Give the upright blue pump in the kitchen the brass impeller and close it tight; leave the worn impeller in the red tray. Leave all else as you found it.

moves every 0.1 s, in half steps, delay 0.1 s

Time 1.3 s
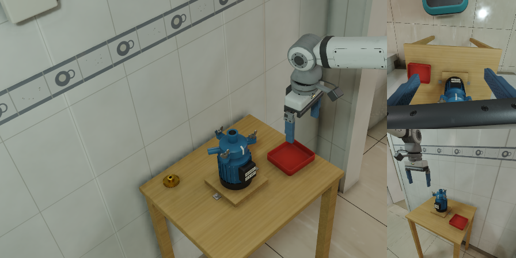C541 R548710476500600500434500425110e622633421

hold
B503500503
B512500511
B524500522
B534501534
R496502502 B541501544
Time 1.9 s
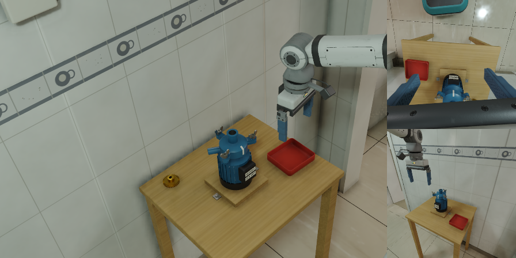C541 R542710478500600500435500424110e618633424

B544502551
R499500499 B543503551
B537503546
B528503537
B516504522
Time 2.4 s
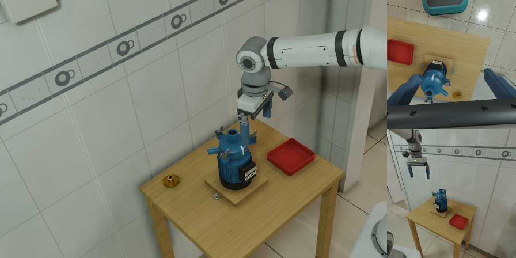C541 R517710478500600500446500416110e599633434

hold
R504498499
hold
hold
hold
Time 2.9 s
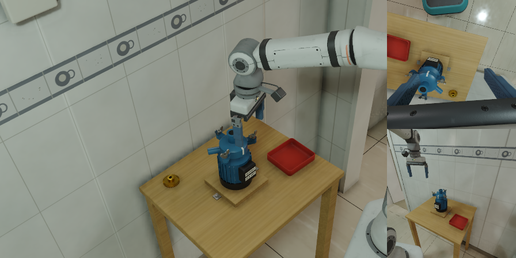C541 R514710477500600500448500415110e596633436

hold
hold
hold
hold
R497510525 B500500500
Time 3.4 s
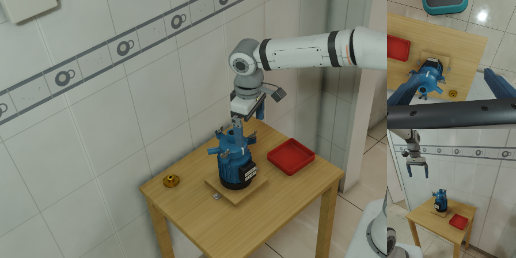C541 R514710477500600500448500415110e596633436

R496522552
R495532573
R492536583
R492540586
R493538587
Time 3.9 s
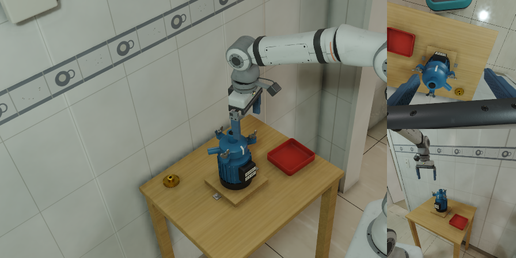C541 R512717493500600499448499415110e589635442

R493538587
R492536583
R494532572
R495524558
R499514534
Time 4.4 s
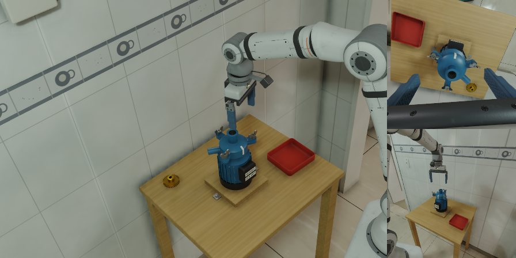C541 R511726514500600499448499415110e579640455

hold
hold
hold
hold
hold
R489502493501508502460
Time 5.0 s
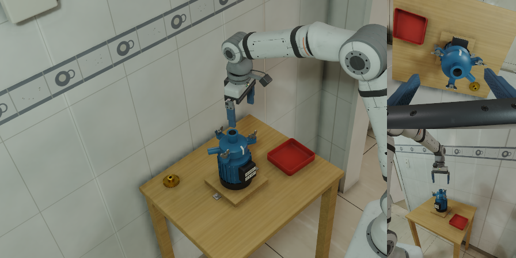C541 R510727517500600500448500415110e577641457

R474508487501514502460
R457530478500520500460
R443554471500524500460
R435570467500528500460
R438572468500526500460
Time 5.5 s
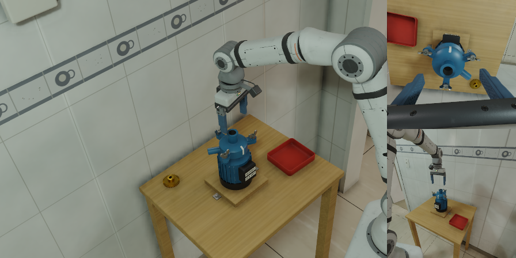C541 R502733512500600500437500423090e572643458

R452564475500522500460
R467552485500518500460
R485528494501510502460
R496510498500502503460
R502500499498500501460
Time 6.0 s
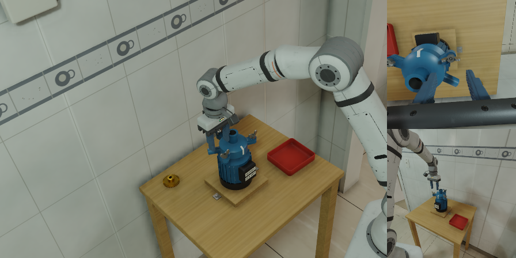C541 R491748507501600501424501435045e562649461

R502498499500500500465
hold
hold
hold
R501512502
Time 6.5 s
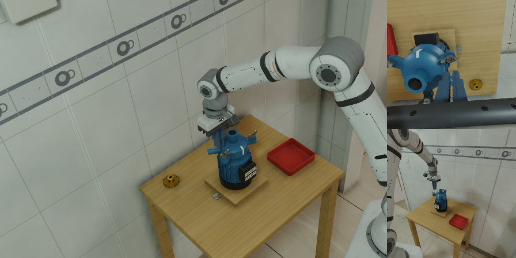C541 R491748507500600500424500435000e562649460

R502524499500498500500
R494528489
R488522479
R490512472
R499502470
